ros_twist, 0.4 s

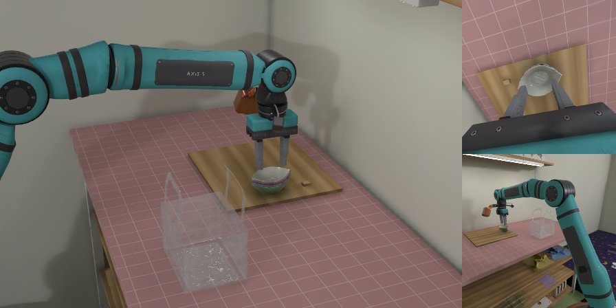R 888 -178 88, -1 -3 -100, -96 26 0, 48. Camera 53 -1253 790, 50 74 -45, 83 -56 0

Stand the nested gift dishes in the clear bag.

twist: {linear: {x: -0.001, y: -0.003, z: 0.007}, angular: {x: -0.14, y: 0.08, z: -0.71}}
gripper: {position: 0.058}
